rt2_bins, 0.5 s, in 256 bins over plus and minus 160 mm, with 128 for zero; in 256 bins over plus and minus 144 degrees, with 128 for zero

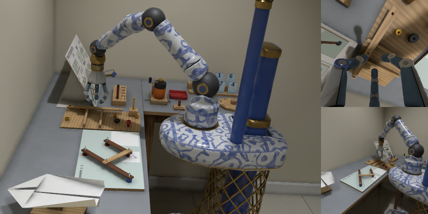R 513 -257 85, -1 0 -100, -2 100 0, 38, tips 0 -27 147, 23 13 146, -23 13 147. Base. Camera 420 1538 862, -11 -91 -40, -99 7 10

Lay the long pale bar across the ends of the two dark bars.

0 131 119 125 128 128 127 188 128 128 128 128 128 128 128 128 128 128 128 128
